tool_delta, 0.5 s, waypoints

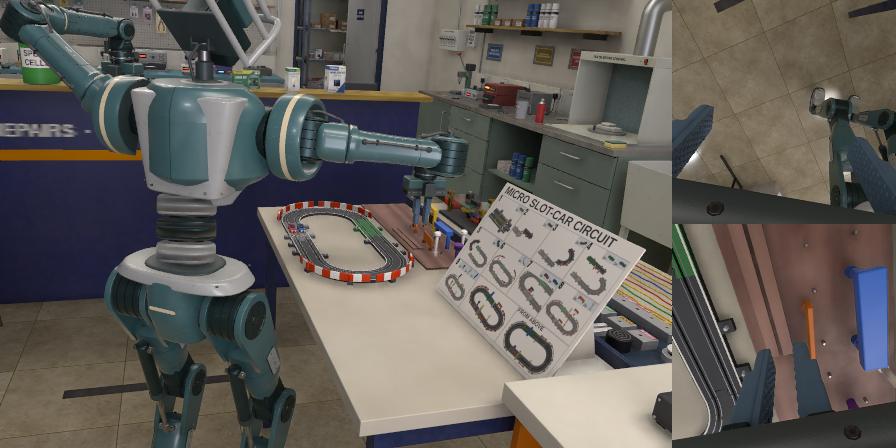R 268 502 1546, 0 100 -1, 97 0 26, 16. L -593 262 1696, 0 100 0, 94 0 -33, 110. Base. Camera 581, 2 33 95, 100 -6 0

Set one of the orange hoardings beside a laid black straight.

R488525519499500513500
